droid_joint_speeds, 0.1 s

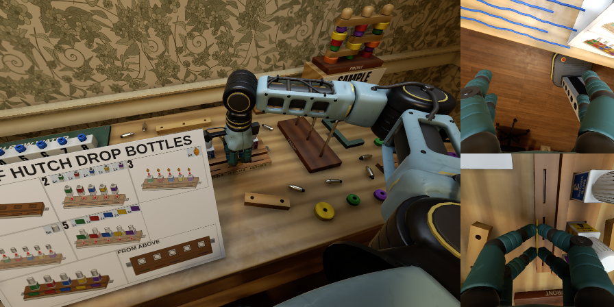R joints 82 63 -84 114 83 -88 65, 449 -252 71, 7 -1 -100, 97 -25 7, 0, tips 18 -7 130, 19 7 130, -19 7 131, -19 -7 131. L joints 32 114 -13 119 -62 97 -69, 329 403 242, 0 0 -100, 0 -100 0, 112, tips 19 66 131, 19 -66 131, -19 -66 131, -19 66 131. Torso joints 680. Base. Head -30 48. Camera 121 -40 519, 58 -34 -74, -51 -86 0

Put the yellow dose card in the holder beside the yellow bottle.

[-0.04, -0.03, -0.02, -0.13, -0.04, 0.06, -0.10, 1.00, 0.000, 0.000, 0.000, 0.000, 0.000, 0.000, 0.000, 0.000, 0.000, 0.000, 0.000, 0.000, -0.01, 0.00, 0.01, 0.00, 0.00, 0.00, 0.00, 0.00, 0.000, 0.000, 0.000, 0.000, 0.000, 0.000, 0.000, 0.000, 0.000, 0.000, 0.000, 0.000, 0.000, 0.000, 0.000, 0.00, 0.00, 0.00]
